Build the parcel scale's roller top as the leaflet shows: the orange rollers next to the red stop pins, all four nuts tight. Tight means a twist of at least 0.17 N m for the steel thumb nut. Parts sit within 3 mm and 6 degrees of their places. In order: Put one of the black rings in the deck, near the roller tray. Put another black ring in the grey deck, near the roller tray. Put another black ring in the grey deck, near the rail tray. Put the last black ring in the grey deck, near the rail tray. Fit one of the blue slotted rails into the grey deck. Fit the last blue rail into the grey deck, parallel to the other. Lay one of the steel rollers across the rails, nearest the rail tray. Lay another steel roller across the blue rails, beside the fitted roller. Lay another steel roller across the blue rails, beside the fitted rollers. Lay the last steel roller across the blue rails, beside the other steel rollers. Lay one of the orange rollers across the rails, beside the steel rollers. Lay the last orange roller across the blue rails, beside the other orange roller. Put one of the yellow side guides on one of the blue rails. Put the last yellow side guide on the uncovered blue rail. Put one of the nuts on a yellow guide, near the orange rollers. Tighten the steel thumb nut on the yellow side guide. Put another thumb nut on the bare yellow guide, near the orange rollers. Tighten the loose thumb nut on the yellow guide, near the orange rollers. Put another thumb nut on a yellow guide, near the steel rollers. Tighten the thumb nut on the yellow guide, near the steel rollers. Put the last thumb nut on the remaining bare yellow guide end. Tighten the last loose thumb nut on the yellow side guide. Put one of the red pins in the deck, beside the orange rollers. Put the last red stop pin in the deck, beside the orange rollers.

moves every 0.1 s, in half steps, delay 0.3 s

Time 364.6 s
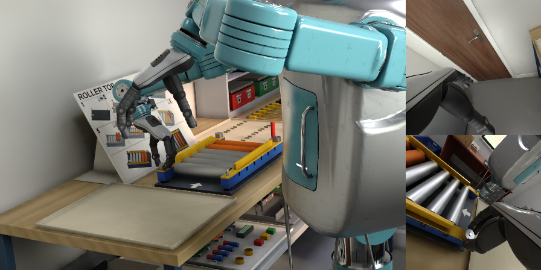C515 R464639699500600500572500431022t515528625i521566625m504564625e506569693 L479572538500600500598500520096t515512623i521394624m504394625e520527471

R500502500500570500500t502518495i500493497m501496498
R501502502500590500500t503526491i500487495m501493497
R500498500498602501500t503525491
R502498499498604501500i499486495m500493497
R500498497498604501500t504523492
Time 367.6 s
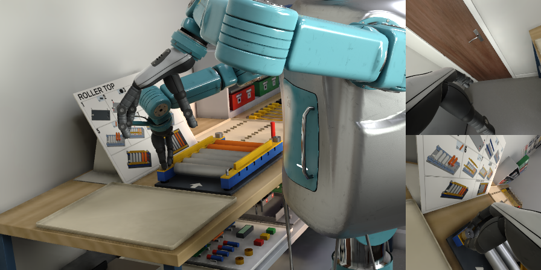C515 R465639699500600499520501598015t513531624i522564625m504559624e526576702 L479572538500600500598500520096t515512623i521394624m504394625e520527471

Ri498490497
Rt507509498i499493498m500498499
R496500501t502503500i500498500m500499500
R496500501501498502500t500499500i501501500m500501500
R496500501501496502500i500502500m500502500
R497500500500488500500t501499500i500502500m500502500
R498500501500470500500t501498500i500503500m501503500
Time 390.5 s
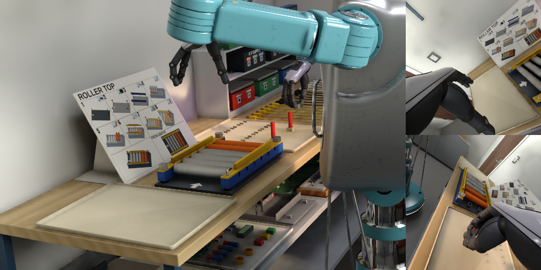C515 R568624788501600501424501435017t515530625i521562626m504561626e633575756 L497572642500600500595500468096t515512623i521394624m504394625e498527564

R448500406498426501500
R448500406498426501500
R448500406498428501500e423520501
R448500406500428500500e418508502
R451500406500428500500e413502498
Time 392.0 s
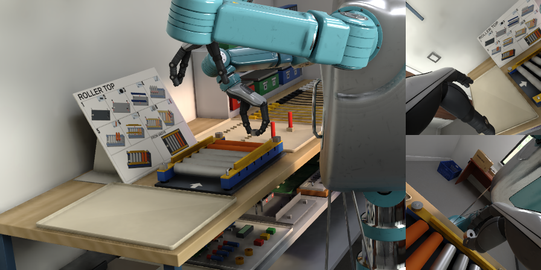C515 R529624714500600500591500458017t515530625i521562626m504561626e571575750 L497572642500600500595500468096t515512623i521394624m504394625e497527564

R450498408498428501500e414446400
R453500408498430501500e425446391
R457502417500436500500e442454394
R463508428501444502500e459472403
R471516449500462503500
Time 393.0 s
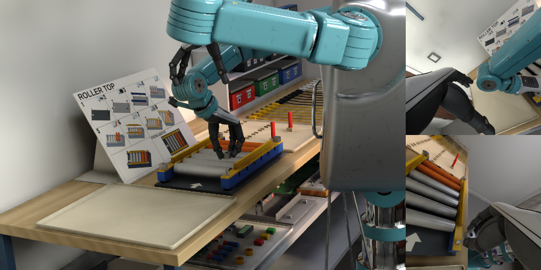C515 R508628676501600500583499556017t515530625i521562626m504561626e535558706 L497572642500600500595500468096t515512623i521394624m504394625e497527564

hold
R497512500e505524496
R496526501t500515496i500490497e507538492
R497530500e507536492
R498526501e504524495
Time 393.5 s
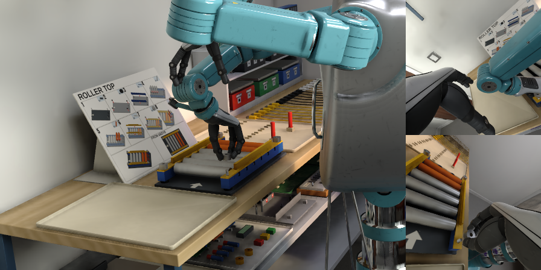C515 R508629676500600500583500556017t515530625i521562626m504561626e535560706 L497572642500600500595500468096t515512623i521394624m504394625e498527564

R500518500e504520495
R500512500e505516496
R500510500e503512498
R500510500
hold
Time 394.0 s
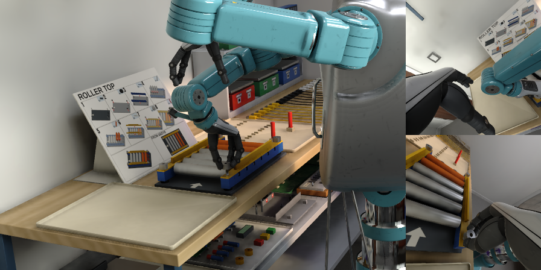C515 R507635676500600500583500556017t514529625i522561626m504561626e537567704 L497572642500600500595500468096t515512623i521394624m504394625e498527564

hold
R501504502
R501502504
hold
R497504502
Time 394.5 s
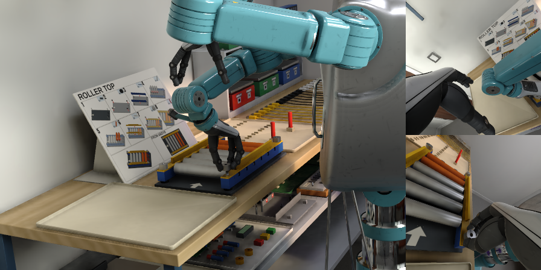C515 R507636676500600500583500556016t514529625i522561626m504560626e537568704 L497572642500600500595500468096t515512623i521394624m504394625e498527564

R497504500
R498504497
Rt503515496
R499504496
R503504498
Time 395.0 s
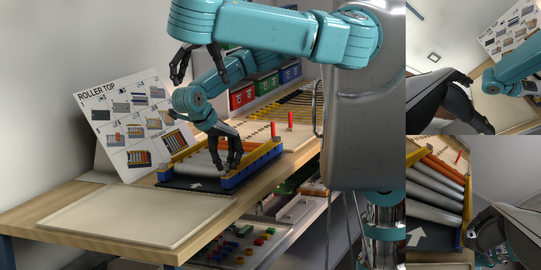C515 R507636676500600500583500556016t514529625i522561626m504561626e537568704 L497572642500600500595500468096t515512623i521394624m504394625e498527564

R506504498
R506506501
R504506502
R502506506
hold
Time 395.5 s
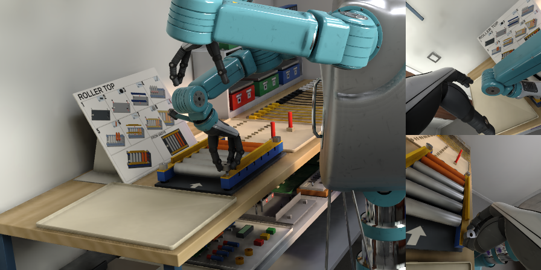C515 R507636675500600500583500556017t515529625i522561626m504560625e537568704 L497572642500600500595500468096t515512623i521394624m504394625e498527564

R500506503
hold
R500506500
hold
hold
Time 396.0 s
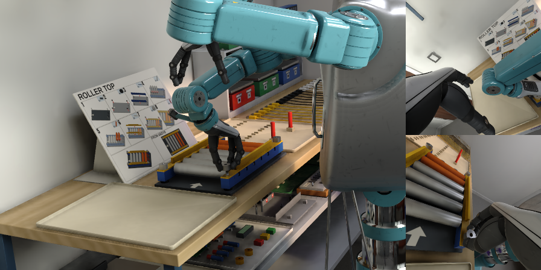C515 R507636676500600500583500556016t515529625i522561625m504560625e537568704 L497572642500600500595500468096t515512623i521394624m504394625e498527564

R498492501
R498476501
R500464500
R502460499e494472509
R500474500e494476505
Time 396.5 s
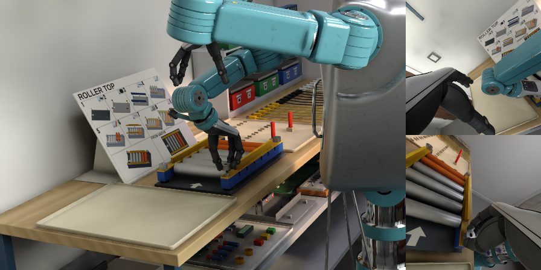C515 R507634676500600500583500556017t515529625i522561626m504560626e537567705 L496572642500600500595500468096t515512623i521394624m504394625e498527564

hold
R500500500
hold
hold
R502512499
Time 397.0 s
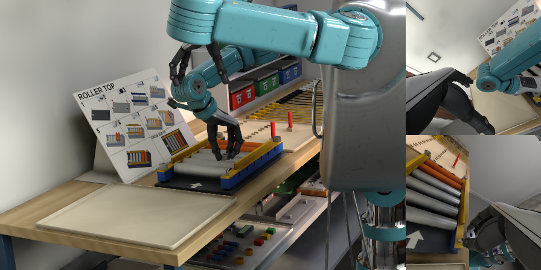C515 R507628676500600500583500556017t515529625i522561626m504560626e536563706 L497572642500600500595500468096t515512623i521394624m504394625e497527564

R503524500
R503528500
R502524499
R502518499
R500512500
R498508501
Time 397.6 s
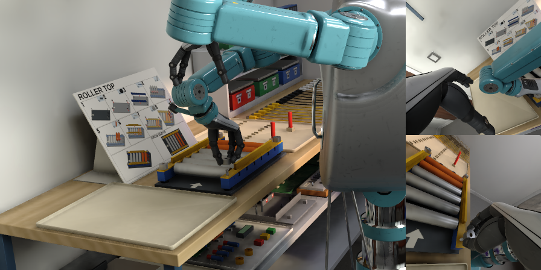C515 R508632676500600500583500556017t515529625i522561626m504560626e536565706 L497572642500600500595500468096t515512623i521394624m504394625e497527564

R500508500
R500506500
hold
hold
hold
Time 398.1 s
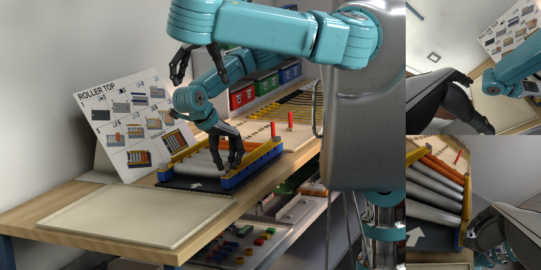C515 R508636676500600500583500556017t515529625i522561626m504560626e537567704 L497572642500600500595500468096t515512623i521394624m504394625e497527564

R500504500t501508498i499495498m500498499
R500510500t500499500i500499500m500499500
R500514500t500499500i500499500m500499500
R500514500t500501500i500499500m500499500
Rm500499500
hold
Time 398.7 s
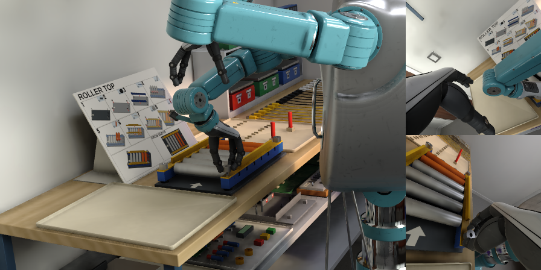C515 R508637676500600500583500556018t515528625i522562626m504561626e537568704 L497572642500600500595500468096t515512623i521394624m504394625e497527564

Rm500499499
R499498498500508500500
R500498500500544500500
R502500499500584500500t500502499i500498499
R503500500500606500500t500503499m501498499e513514533
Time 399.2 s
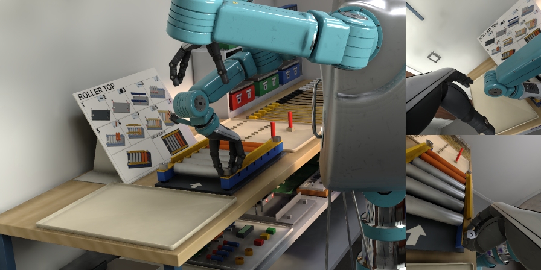C515 R508638676500600500583500556019t515527625i522562626m503561626e537569704 L497572642500600500595500468096t515512623i521394624m504394625e497527564

R502500499499610498500i500497499
R502498499499610498500t501505499i499497499
R502500499500610500500t502508498i499496499m500497499e536518583
R502500499500610500500t502512497i499493498m500496498
R502498499500610500500t502514496i499492497m500495498
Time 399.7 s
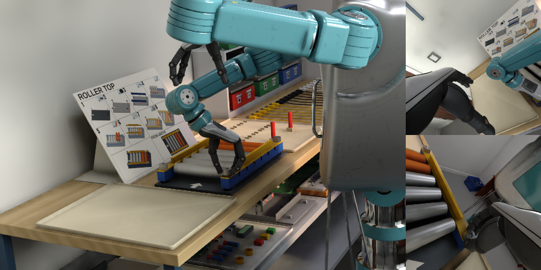C515 R508638675500600500599500489019t514528625i522562626m504562626e540572710 L497572642500600500595500468096t515512623i521394624m504394625e498527564

R503498500498610501500
R502498499498610501500t502514496e570508585
R502498499498610501500t502515496i499491497
R502498499497608500500t502515496m500494498
R503498498497606500500i499490497e569528541
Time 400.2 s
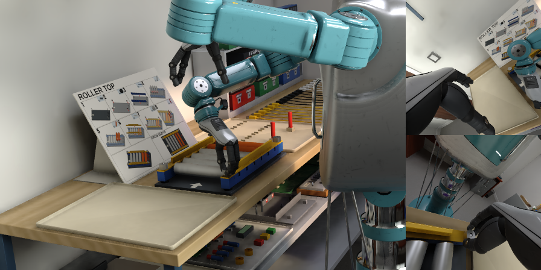C515 R508639675500600501544501410017t515529624i522561625m504561625e553577732 L496572642500600500595500468096t515512623i521394624m504394625e498527564

R502498496500604500500e574566514
R502498496500606500500e572588485
R500500497501610502500t503513497i499492498m501495498
R500500497501612502500t503511497i499493498
R499498498501612502500t503510498m501495498
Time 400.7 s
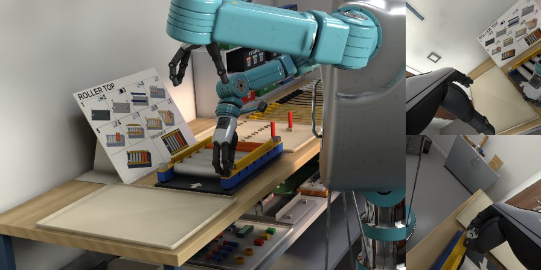C515 R508638675501600500450501413017t514530624i521561625m503561626e570583745 L496572642500600500595500468096t515512623i521394624m504394625e497527564

R499498498501612502500t503509498i500493498m501496498
R499498498501612502500t502508498i500494498
R499498498503610500500
R499498498503608500500t502508498
R499498498503598500500t502509498m500496498
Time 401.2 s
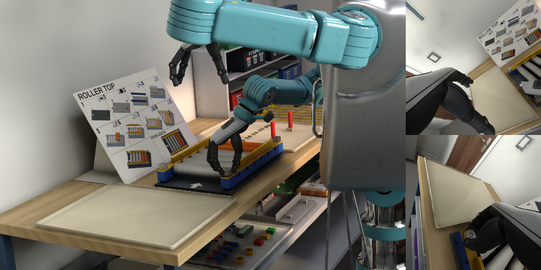C515 R508638675500600499400500505018t514529625i522562626m504562626e578605727 L496572642500600500595500468096t515512623i521394624m504394625e498527564

R498496497503586500500t502511497i499494498m500495498e491528379
R498496497503574500500i499493498e520534349
R500498497502546499500t503512497e524524383
R503498498502518499500t504513497
hold
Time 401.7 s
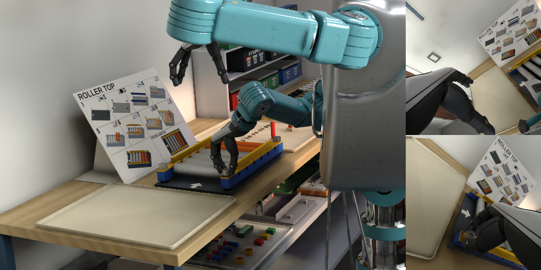C515 R507638675500600499434501576018t514528625i522561625m504561625e575613705 L497572642500600500595500468096t515512623i521394624m504394625e498527564

hold
hold
Rt502511498
Rt501508498i500495498m500497499
R502496499502496499500t500503499i500498499m500499499
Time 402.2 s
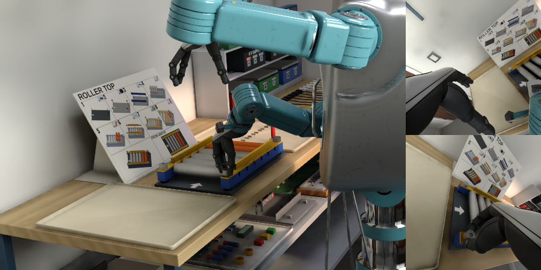C515 R508638675500600499452501588017t515529625i521562626m504561625e578616690 L497572642500600500595500468096t515512623i521394624m504394625e498527564

R503496500502490499500t500499500i500501500m500501500
R502496503500474500500t500498500m500501500e508502534
R501498502500452500500t500498500i500501500m500502500e512500562
R501500502500424500500t500497500i500502500m500502500
R500502500500404500500t500495500i500506500m500506500e527492605
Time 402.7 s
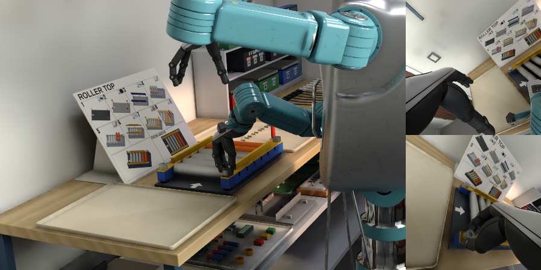C515 R508638675500600500447500585020t515528625i522564626m504563626e578616691 L496572642500600500595500468096t515512623i521394624m504394625e498527564

R500500500500392500500t500497500i499505500m500505500
R501500502499390498500t500499500i499502500
R501500502497390500500t500501500
R500500500497390500500
R498498501497390500500
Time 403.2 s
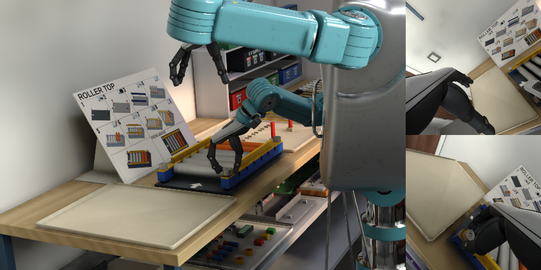C515 R508638675500600501403500522030t515524625i521569626m504569626e583614713 L497572642500600500595500468096t515512623i521394624m504394625e498527564

R498498501497390500500
R500498503497390500500
R500498503497390500500
R497498502497390500500
R497500500497390500500
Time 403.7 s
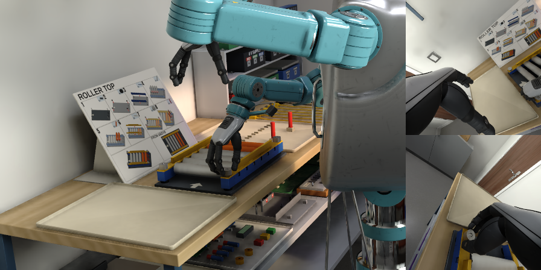C515 R508638675500600501428501430029t515524625i521569626m504569626e581601735 L497572642500600500595500468096t515512623i521394624m504394625e498527564

R499500498500390500500
R499498498500390500500
R497498500500390500500
R500498500500388500500
R500500500502388499500e426452426
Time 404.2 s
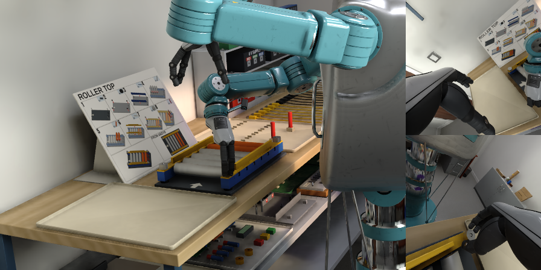C515 R508638675499600500519500402029t515525625i521569626m504569626e564590734 L497572642500600500595500468096t515512623i521394624m504394625e498527564

R500500500502390499500e431440429
R498500501503390500500e443438432
R498498501503398500500
R500498500503434500500
hold
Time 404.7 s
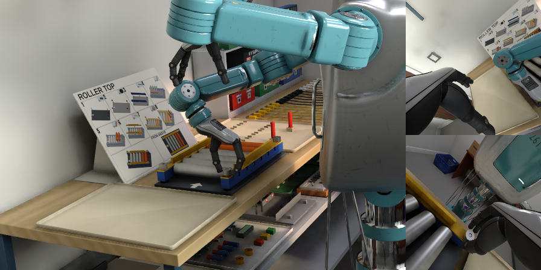C515 R508638675500600499593500464029t515525625i521569626m504569626e545579716 L496572642500600500595500468096t515512623i521394624m504394625e497527564

R498500501500496500500
hold
hold
hold
R502502499500502500500t500507500i500494500m500494500
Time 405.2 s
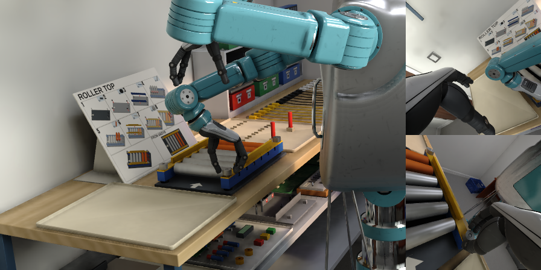C515 R508638676500600500600500503029t515525625i521569626m504569626e540574707 L497572642500600500595500468096t515512623i521394624m504394625e498527564

R500502500500506500500
R500500500500510500500t500506500i500494500m500494500
R500500500500516500500t500505498i500496499m500499499e501496512
R500500500500530500500t502514495i500491496m500498498
R501500502500548500500t502519494i499488496m501497498
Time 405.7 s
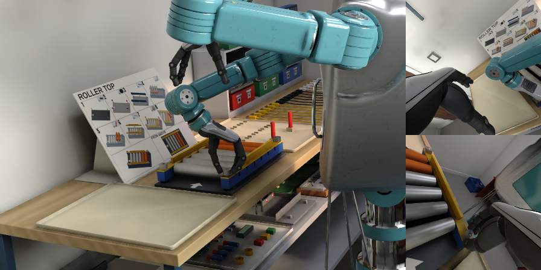C515 R508638675500600500600500500021t515528625i521564626m504564626e540574707 L497572642500600500595500468096t515512623i521394624m504394625e498527564

R502500499500574500500t503518494i499488496
R502500499500596500500t504523492i499485495m500495498
R502500499498608501500e550522585
R502498499498610501500
R502498499497608500500
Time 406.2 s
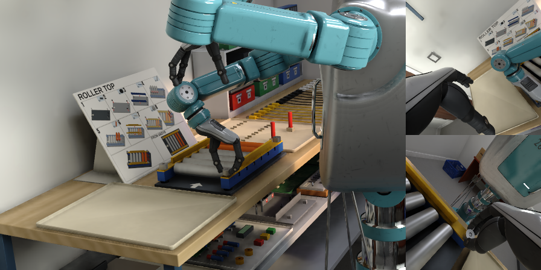C515 R508638675500600501590500456017t514530624i521563625m505562624e542575714 L496572642500600500595500468096t515512623i521394624m504394625e497527564

R502500499497608500500t504521493
R500500500500610500500e572510571
R500498500500610500500t505520493i499487495m501497499
R502498499498606501500t505519494e566516543
R500500497498604501500t504518494e568550516
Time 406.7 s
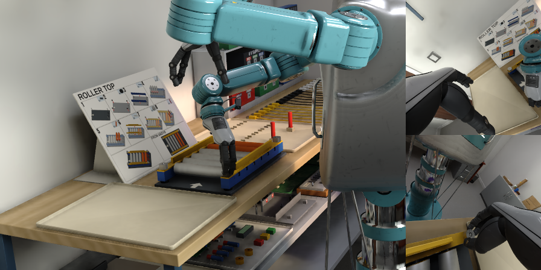C515 R508638675500600501513501401017t514531624i522563625m504562624e558581735 L497572642500600500595500468096t515512623i521394624m504394625e498527564

R500500497498604501500t504518494e561564494
R500498500500604503500
R499498498501606502500t505520493m500496498
R499498498501608502500
R499498498501610502500
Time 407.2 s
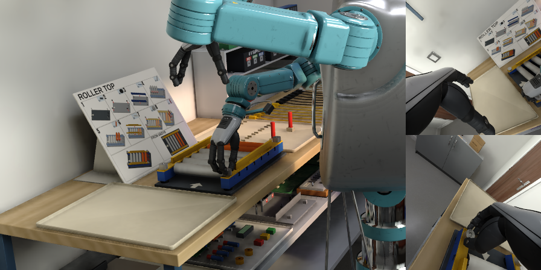C515 R508638675501600500426501432017t514531624i522563625m504562624e575589743 L497572642500600500595500468096t515512623i521394624m504394625e497527564

R499498498501610502500t504521493i498485495
R497498500501610502500
R498498501503610500500
R498498501503596500500
R497496500503580500500e483520402
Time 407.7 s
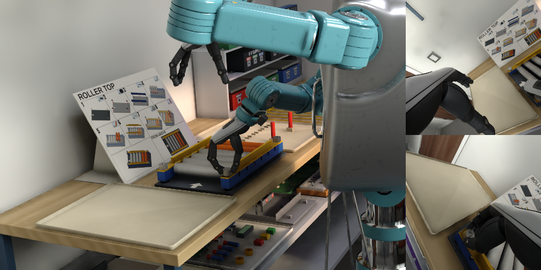C515 R508638675500600499403501523017t515531624i521563625m504562624e578605728 L497572642500600500595500468096t515512623i521394624m504394625e498527564

R496496498501570502500e515532365
R498498501503552500500e529528370
R501498502503526498500
Rt504520493i500487495
hold
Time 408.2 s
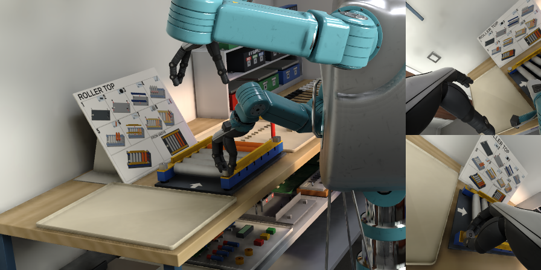C515 R508638675499600498446501584017t515531624i521563625m504562624e576614699 L497572642500600500595500468096t515512623i521394624m504394625e498527564

hold
R500498500501498502500t502515495i499491497m500498499
R500500500501490502500t501505499i499497499m500499500
R500500500500472500500t500499500i499500500m500501500e507502532
R500500500500452500500t500499500i500501500e507500562
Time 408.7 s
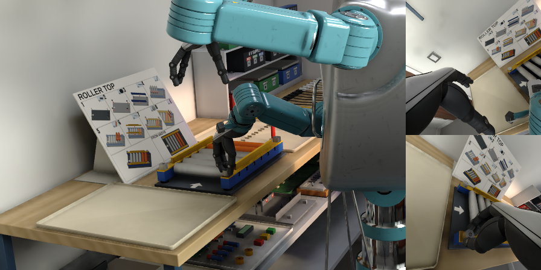C515 R508638675500600500451500587017t516530624i522563625m504562624e578615690 L497572642500600500595500468096t515512623i521394624m504394625e498527564

R498500501500426500500t499498500i500501500m500502500
R500500500499402498500t499498500i501502500m500503500
R501500502499390498500t499497500i500503500m500504500e526482613
R501500502500388500500m500502500
R502500499500390500500i500502500m500502501
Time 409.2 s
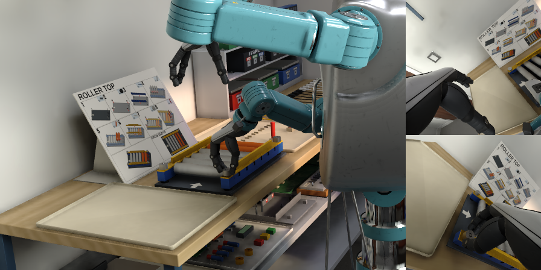C515 R508638675500600500419500559022t516527625i521565625m504563624e580616702 L496572642500600500595500468096t515512623i521394624m504394625e498527564

R502500499497390500500m500502501
R502500499497390500500i500501500
R500500500497390500500
R498498501497390500500
R498498501499390498500
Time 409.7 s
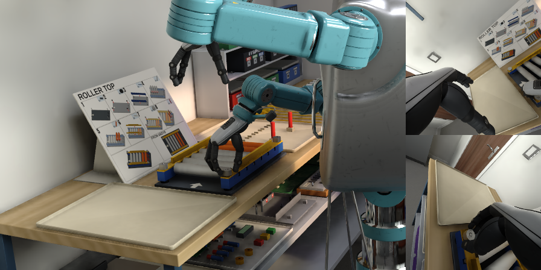C515 R508639675500600501407501464028t515525625i521568625m504568625e584607729 L497572642500600500595500468096t515512623i521394624m504394625e498527564

R498498501499388498500m500501501
R498498501497388500500
R499498498497388500500
R499500498499390498500
R499500498500390500500
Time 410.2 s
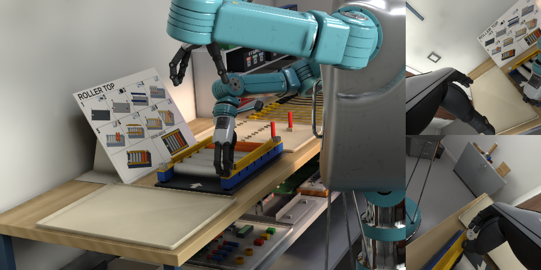C515 R508638675500600501490501401029t515525625i521569625m504569626e568592736 L497572642500600500595500468096t515512623i521394624m504394625e497527564

R502500499502390499500
R502498499502388499500e427450425
R500498497502388499500e433438428
R500498500503390500500e442440431
R498500501503398500500e460454437
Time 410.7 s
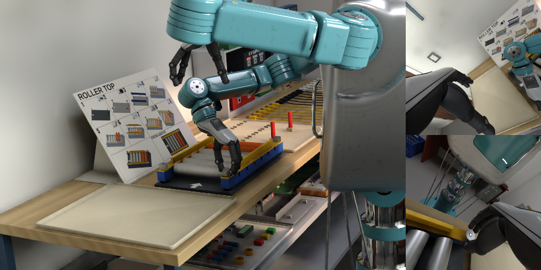C515 R508639675500600499572500430029t515525625i521569625m504569626e552585723 L497572642500600500595500468096t515512623i521394624m504394625e497527564

R498498501502434499500
hold
R501500502500496500500
hold
hold
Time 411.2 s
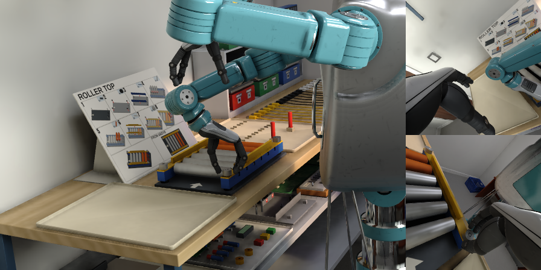C515 R508638675500600500600500502029t515525625i521569625m504569626e539573708 L497572642500600500595500468096t515512623i521394624m504394625e498527564

R499502498500504500500t500506500i500495500m500494500
R499502498500506500500
R500500500500508500500t500505500i500495500m500494500
R500500500500514500500t500504499i500498499m500498499
R500500500500530500500t501515495i499491497m500496498
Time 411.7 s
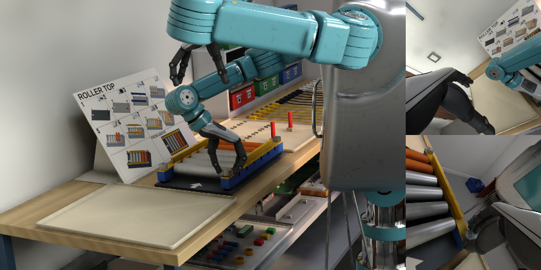C515 R508638675500600500600500501024t515527625i521566625m504566626e539573707 L497572642500600500595500468096t515512623i521394624m504394625e498527564

R500500500500550500500t502525491i499485495m500493497
R503500500500576500500t503525491i499485495m500493497
R502500499500596500500t503525491i499484495m501492497e537516575
R502498499500606500500t503522492i499486495m501494497
R502498499498608501500t504523491
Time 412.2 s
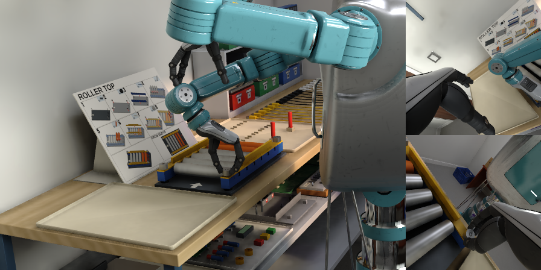C515 R508638675500600500594500465016t515531624i521563625m504561625e542576714 L496572642500600500595500468096t515512623i521394624m504394625e498527564

R500500500498610501500t503522493m500494498
R500500500497610500500t503520493i499488496m500495498e572516581
R500498500497610500500
R500500500500608500500t503519494
R500500497500608500500t503518494i499489496e571528537
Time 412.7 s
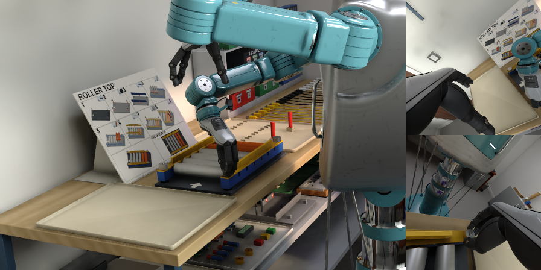C515 R508638675500600501523501403016t515531624i521563625m504561625e558581736 L497572642500600500595500468096t515512623i521394624m504394625e498527564

R500498497498608501500e578566506
R500498497498610501500i499489497e571580484
R500500500498610501500
R499500498500610500500
R499498498500610500500
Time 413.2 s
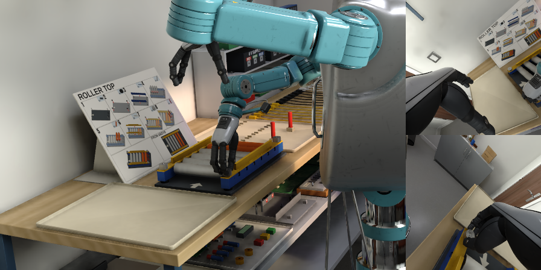C515 R508639675500600501439501421017t515531624i521563625m504561625e572587743 L497572642500600500595500468096t515512623i521394624m504394625e498527564

R497498500500610500500
R497500500500610500500
R497498500503612500500
R498498501503608500500
R500498500502594499500t502518494m500496498
